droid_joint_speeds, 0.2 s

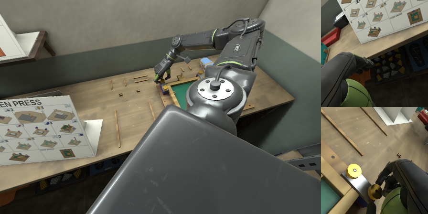R joints 75 93 -101 84 136 -61 -95, 328 -500 862, 0 2 -100, 43 90 1, 20, tips 17 22 106, 17 72 108, 7 43 73, -10 40 62, -21 39 57. L joints -15 52 36 132 74 -89 -5, 330 357 969, -1 -1 -100, -91 42 0, 96, tips 15 12 123, 21 -106 124, 4 -106 125, -13 -107 122, -28 -104 102. Torso joints 427. Base. Head -57 57. Camera 58 -59 1383, 29 -45 -84, -84 -54 0

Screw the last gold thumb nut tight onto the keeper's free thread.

[0.00, -0.05, 0.03, -0.21, 0.01, -0.11, -0.10, 0.79, 0.000, 0.000, 0.000, 0.000, 0.000, 0.000, 0.000, 0.000, 0.000, 0.000, -0.001, 0.007, -0.001, 0.001, 0.006, 0.00, 0.00, -0.01, 0.00, 0.00, 0.00, 0.00, 0.00, 0.000, 0.000, 0.000, 0.000, 0.000, 0.000, 0.000, 0.000, 0.000, 0.000, 0.000, 0.000, 0.000, 0.000, 0.000, 0.000, 0.000, 0.000, 0.00, 0.00, 0.00]
